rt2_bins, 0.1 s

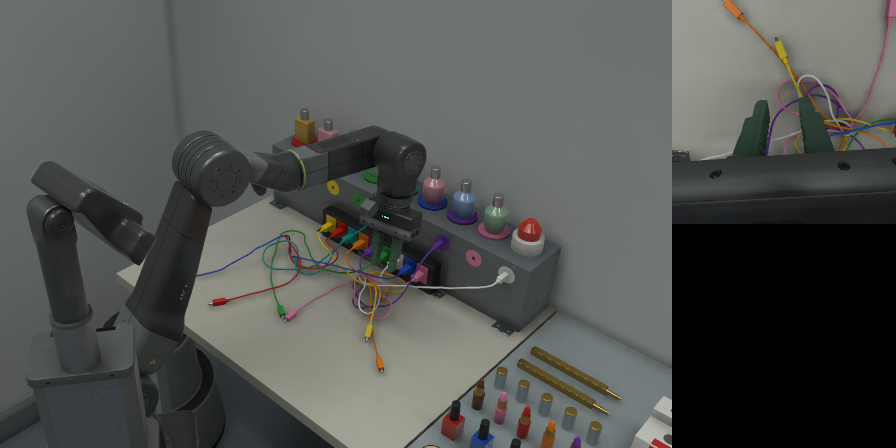R 222 -525 157, -12 12 -99, 70 71 0, 27. Base. Camera -969 -167 1068, 81 -18 -55, -20 -98 2

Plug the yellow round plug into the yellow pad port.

0 128 128 127 129 129 131 193 128 128 128
